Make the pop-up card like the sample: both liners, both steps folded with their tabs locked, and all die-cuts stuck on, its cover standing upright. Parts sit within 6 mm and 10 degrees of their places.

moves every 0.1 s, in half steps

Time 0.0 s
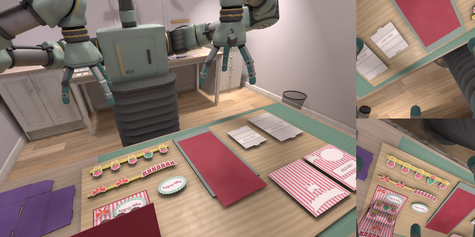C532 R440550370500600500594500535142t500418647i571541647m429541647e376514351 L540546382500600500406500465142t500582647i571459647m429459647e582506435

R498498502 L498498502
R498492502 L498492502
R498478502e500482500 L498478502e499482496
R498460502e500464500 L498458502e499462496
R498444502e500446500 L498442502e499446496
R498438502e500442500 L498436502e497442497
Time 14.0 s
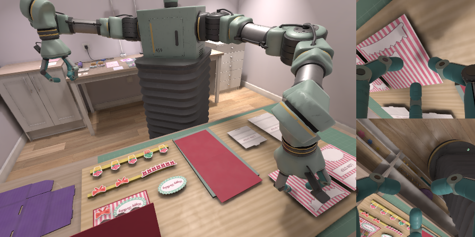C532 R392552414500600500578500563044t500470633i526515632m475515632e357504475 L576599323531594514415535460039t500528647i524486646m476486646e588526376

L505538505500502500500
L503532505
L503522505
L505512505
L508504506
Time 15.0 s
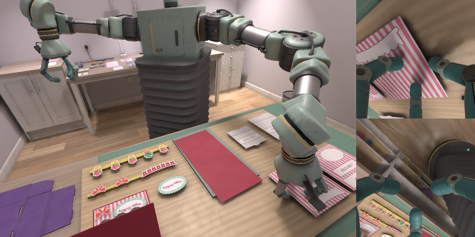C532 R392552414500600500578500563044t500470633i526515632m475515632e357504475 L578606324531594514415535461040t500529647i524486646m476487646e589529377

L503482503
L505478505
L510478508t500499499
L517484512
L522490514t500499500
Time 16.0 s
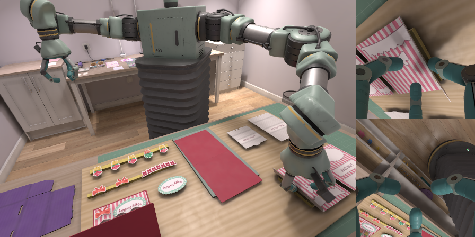C532 R392552414500600500578500563044t500470633i526515632m475515632e357504475 L582602326531594514415535461039t500528647i524486646m476487646e593527379

Lt500495500m504502500
L491504498t500495500i496502500m504502500
L480510492t500495500i496502500m504502500
L480510492t500495500i496502500m504502500
Lt500495500i496502500m504502500
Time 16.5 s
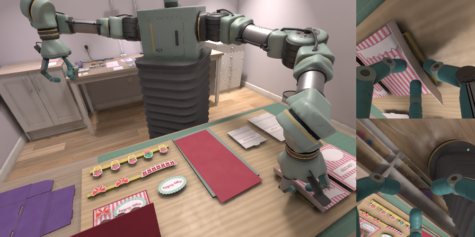C532 R392552414500600500578500563044t500470633i526515632m475515632e357504475 L580604325531594514415535461026t500520647i519489646m481489647e590528378

L496498501500500500500t500495500i496502500m504502500
Lt500495500i496502500m504502500
Lt500495500i496502500m504502500
Lt500495500i496502500m504503500
Lt500496500i496502500m504503500
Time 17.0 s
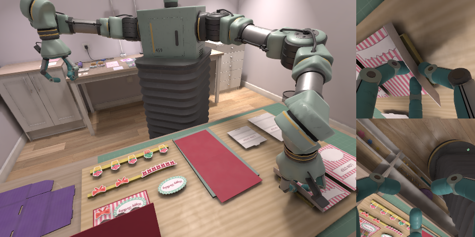C532 R392552415500600500578500563044t500470633i526515632m475515632e357504475 L579604325531594515415535461012t500512647i513492646m487492647e590528378

Li496502500m504503500
Li496503500m504502500
Lt500496498i496503498m505502497
Lt500492496i492505495m509505494
L503494503t500491495i492505494m509506494
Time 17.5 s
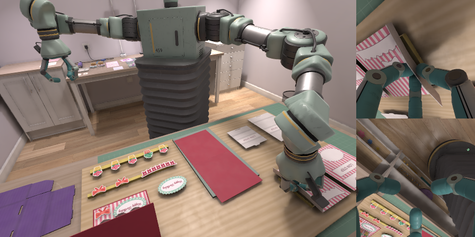C532 R392552414500600500578500563044t500470633i526515632m475515632e357504475 L579604324531594515415535461001t500509646i508495645m493495645e590528377

L510478506t500493497i494504496m505504497
L517458511t500492496i494504496m506505496
L519432512t500491496i494505496
L517414512t500492496i493505496m508505496
L510398508
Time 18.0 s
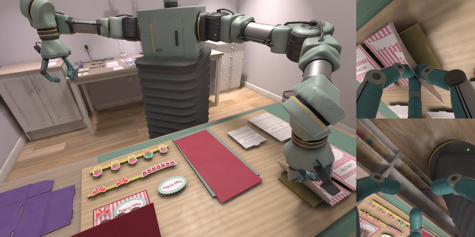C532 R392552414500600500578500563044t500470633i526515632m475515632e357504475 L582595326531594514415534461000t500508646i507495644m494495645e594522380

L503390505i494504496m506505496
L495384503t500494497i495504497
L484388510i496503497m504504497
L455410527i496503498
L422436545500498500500t500495498i497503498m503503498e488474494
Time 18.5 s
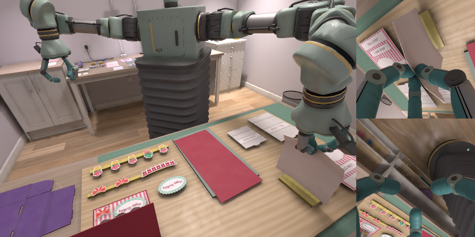C532 R392552414500600500578500563044t500470633i526515632m475515632e357504475 L580572327531594514415534461000t500508646i507495645m494495645e596510381

L394468559
L382488566502496500500
L378502569
L382504566502496500500t500496498i498502499m502503499
L402504555
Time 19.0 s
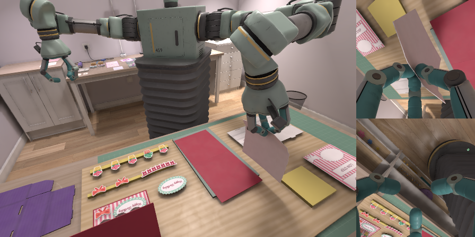C532 R392552414500600500578500563044t500470633i526515632m475515632e357504475 L556569341532594515416535459000t500508647i507495645m494495645e591509378

L426502544i499502499m501502499
L457500526t500497498
Li500501499
L497498505m500502499
Lt500496498i498502499m502503499
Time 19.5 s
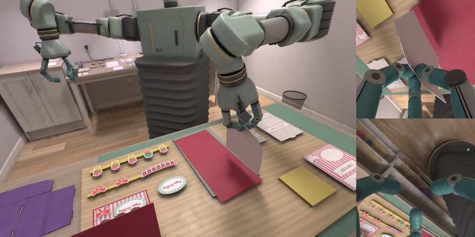C532 R392552415500600500578500563044t500470633i526515632m475515632e357504475 L545569347532594515416535459001t500508646i508495645m494495645e587510376

Lt500494497i495504497m504504497
L502500502t500492496i493505496m506505496
L505514503498498502500t500493496
L505528505t500493497i495504497
L496540501
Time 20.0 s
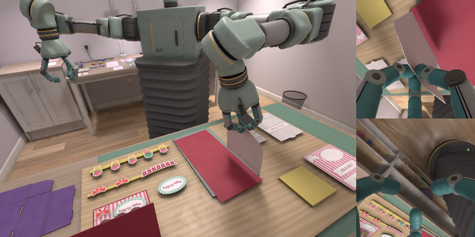C532 R392552415500600500578500563044t500470633i526515632m475515632e357504475 L546571347530594516416534458000t500508646i507495644m494495645e588512376

L484540493t500494497m505504497
L465538483
L454534478t500495497i496503498m504504498
L445534474m503504498
L447536475i497503498
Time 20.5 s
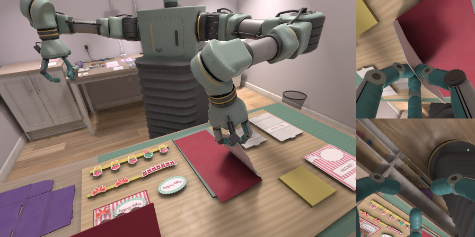C532 R392552414500600500578500563044t500470633i526515632m475515632e357504475 L539580343530594516416534458000t500508646i507495645m494495645e580517372

L450542477m503503498e442538480
L454546478
L461552480
L465554483
L473556488
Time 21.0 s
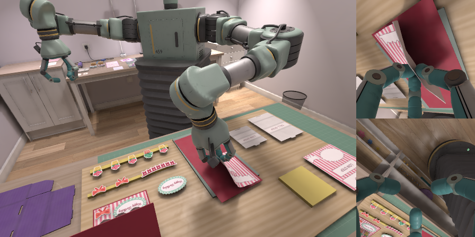C532 R392552414500600500578500563044t500470633i526515632m475515632e357504475 L528591338530594516416534458000t500508646i507495645m494495645e568525369

L477556491
L487550495
L491544498
L498528500
hold
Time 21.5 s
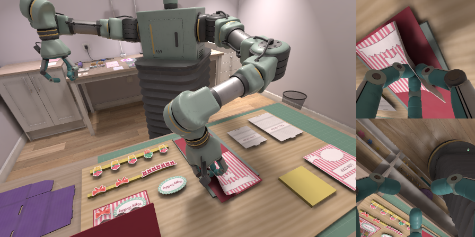C532 R392552414500600500578500563044t500470633i526515632m475515632e357504475 L525602337530594516416534458000t500508646i507495645m494495645e563532368

hold
hold
hold
hold
Lt500497499i498501499m502502499
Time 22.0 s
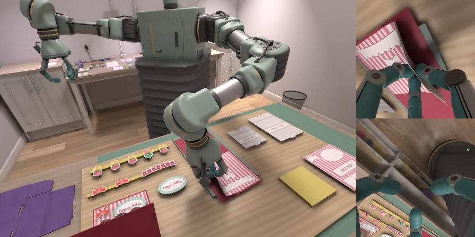C532 R392552415500600500578500563044t500470633i526515632m475515632e357504475 L525603337530594515416534458000t500508646i507495645m494495645e563532368

Lt500501500i499500500m501500500
Lt500502500i501499500m499499500
Lt500503500i503499500m497499500
Lt500503500i504498500m496498500
Lt500508500i508496501m492496501
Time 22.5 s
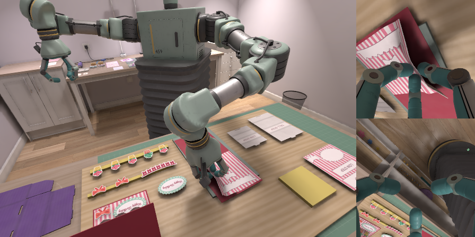C532 R392552415500600500578500563044t500470633i526515632m475515632e357504475 L525603337530594515416534458008t500513647i510493645m491493645e563532368

Lt500516500i515492501m485492501
Li512494501
Lm491496501
hold
Lm498499500
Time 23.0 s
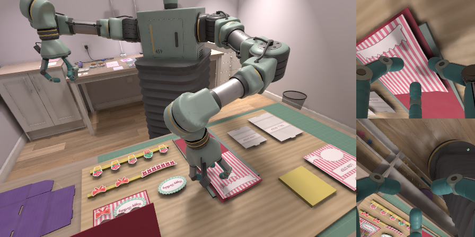C532 R392552415500600500578500563044t500470633i526515632m475515632e357504475 L525603336530594515416534458038t500528647i523486646m477486647e563532368

hold
hold
Lm499500500
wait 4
L498498500
L491498496
L486498493
L482498492
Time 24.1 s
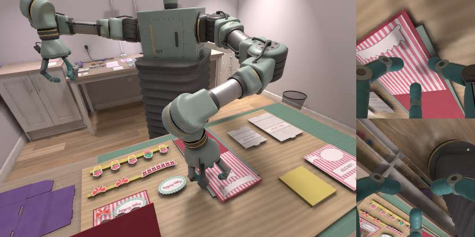C532 R392552415500600500578500563044t500470633i526515632m475515632e357504475 L523603336530594515416534458039t500528647i524486646m476486646e561532368

L484488493
L489470496
L507458505
L531460518
L552474529
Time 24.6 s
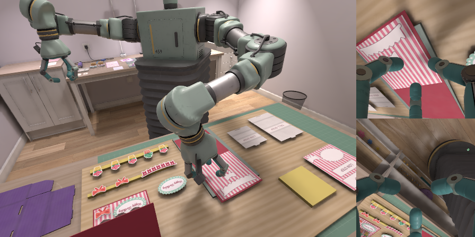C532 R392552414500600500578500563044t500470633i526515632m475515632e357504475 L523598335530594515416534458039t500528647i524486646m476486646e562529368

L565486534
L568494536
L563498533
L547498526
L526498517
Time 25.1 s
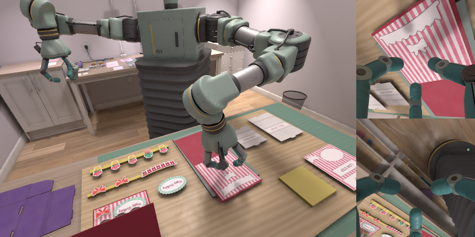C532 R392552415500600500578500563044t500470633i526515632m475515632e357504475 L536596342530594515416534458039t500528647i524486646m476486646e577527371

hold
hold
L500498502
hold
L507506505
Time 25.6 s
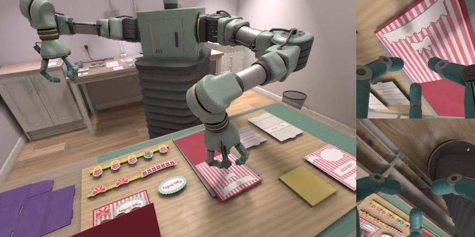C532 R392552414500600500578500563044t500470633i526515632m475515632e357504475 L537596343530594515416534458039t500528647i524486646m476486646e578527372

L519522510
L526534515
L526534515
L519528510
L510522506
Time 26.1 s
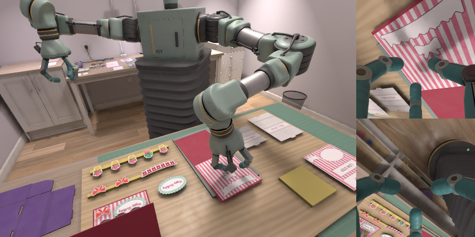C532 R392552415500600500578500563044t500470633i526515632m475515632e357504475 L541602345530594515416534458039t500528647i524486646m476486646e581531374

L503516503
hold
L500502502
hold
Lt500502501
Lt500503501
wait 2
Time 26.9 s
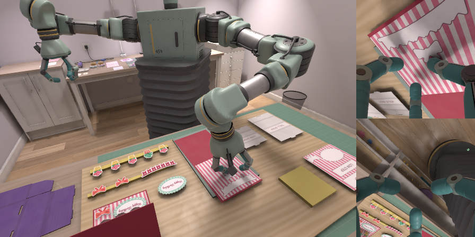C532 R392552415500600500578500563044t500470633i526515632m475515632e357504475 L542604345530594515416534458038t500526646i524486646m476486646e581532374

L503474503t500504501
L511450502
L547438499t500501500
L594446497t500499500
L634464494
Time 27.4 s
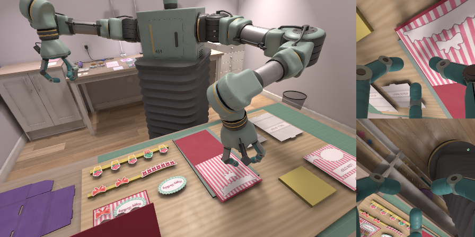C532 R392552414500600500577500563044t500470633i526515632m475515632e357504475 L551595344530594515416534458040t500529647i524486646m476486646e588526376

L654480493500502500500t500499500e591484555
L660490492
L660494492
L660492490500502500500
L658490493
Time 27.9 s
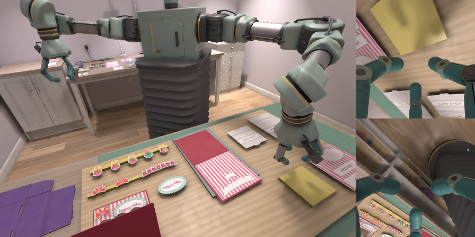C532 R392552414500600500578500563044t500470633i526515632m475515632e357504475 L587593341530594515415533459040t500528647i524486646m476486646e607523389

L656490493
L644494494500502498500
L606512496
L562530500
L525528500
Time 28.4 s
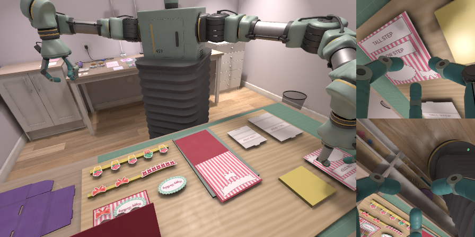C532 R392552414500600500578500563044t500470633i526515632m475515632e357504475 L611596340530594515415534460040t500528647i524486646m476486646e614523396

L506514501
hold
hold
hold
hold
hold
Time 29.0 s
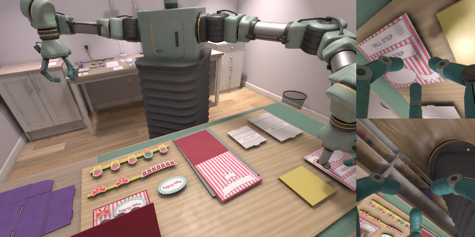C532 R392552414500600500578500563044t500470633i526515632m475515632e357504475 L612597340531594515415534460040t500528647i524486646m476486646e614523396

L501512504
L501528506
L504538507500502500500
L503536505
L503530503
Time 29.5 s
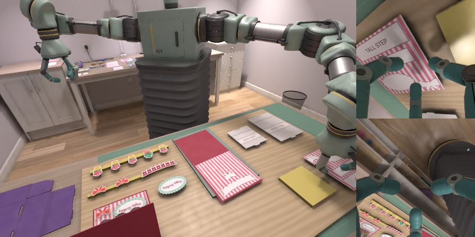C532 R392552414500600500578500563044t500470633i526515632m475515632e357504475 L612603340531594515415534461040t500528647i524486646m476486646e614526396

L503522503
L505510505
L506502507
L508498506
L506498507
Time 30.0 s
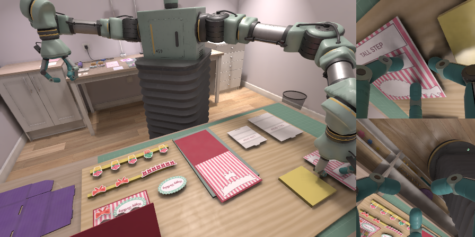C532 R392552414500600500578500563044t500470633i526515632m475515632e357504475 L613607341531594514415534461039t500528647i524486646m476486646e614527396

L505496505
Lt500499500
L503490503
L503484505
L506478507
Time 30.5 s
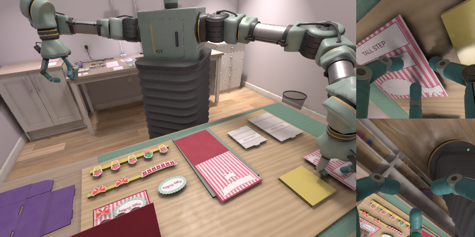C532 R392552414500600500578500563044t500470633i526515632m475515632e357504475 L614606341531594514415534461040t500529647i524486646m476486646e615526397

L510478508t500498499
L514482509
L519488512
L517494511t500501500
hold
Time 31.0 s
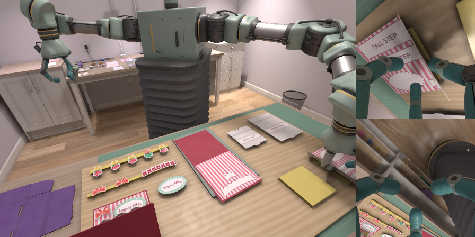C532 R392552414500600500578500563044t500470633i526515632m475515632e357504475 L618603343531594514415534461039t500528646i524486646m476486646e617525399

hold
hold
hold
hold
L497496503
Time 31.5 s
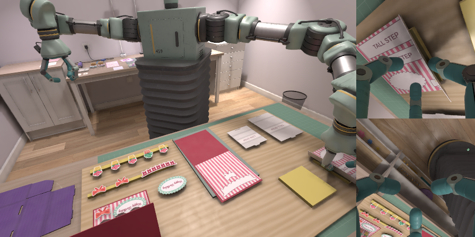C532 R392552414500600500578500563044t500470633i526515632m475515632e357504475 L618603343531594515415534461039t500528646i524486646m476486646e617525399

hold
hold
hold
L500496502t500497500i497502500m503502500
L500498502t500496500i496502500m504502500
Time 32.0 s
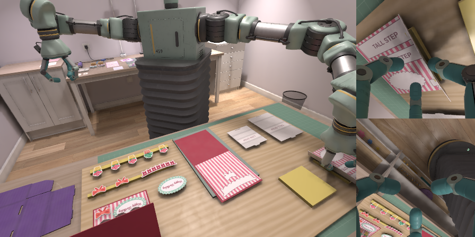C532 R392552414500600500578500563044t500470633i526515632m475515632e357504475 L618603343531594515415534461037t500527646i522487646m477487646e617525399

L489504498t500496500
L480508494t500496500i496502500m504502500
L478508493t500496500i496502500m504502500
Lt500496500i496502500m504502500
Lt500496500i496502500m504502500
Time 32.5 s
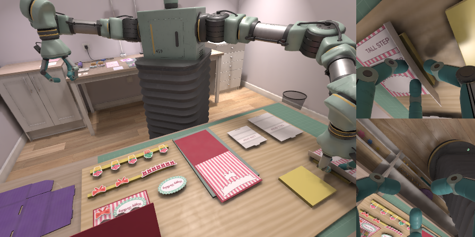C532 R392552414500600500578500563044t500470633i526515632m475515632e357504475 L615605341531594515415534461024t500520646i517490646m483490646e615526397

Lt500496500i496502500m504502500
Lt500496500i496503500m504502500
Lt500496500i496503500m504503500
Lt500496500i496503500m504503500
Lt500496500i496502500m504503500
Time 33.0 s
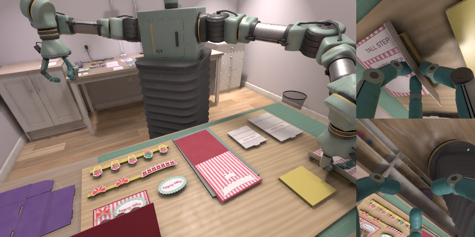C532 R392552414500600500578500563044t500470633i526515632m475515632e357504475 L615605341531594515415534461011t500514646i511494647m488493647e615526397

Lt500496500i497502500m504502500
Lt500499500i499501499m501501499
Lt500496498i494503497m506503497
L501494504t500498500i499500500m501500500
L508480506t500496499i495503498m505503498
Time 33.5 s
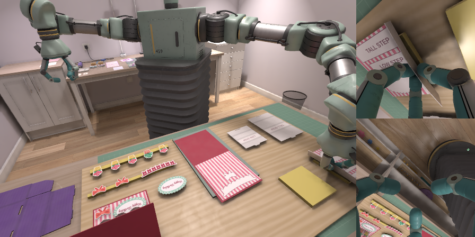C532 R392552414500600500578500563044t500470633i526515632m475515632e357504475 L615604342531594515415534461003t500511646i508495646m492495646e615526397

L515460511t500492496i490506494m510506494
L519436512t500490494i487508491m513508491
L517420511t500492495i490506493m510506493
L510404508t500492496i490506494m510505494
L501394504
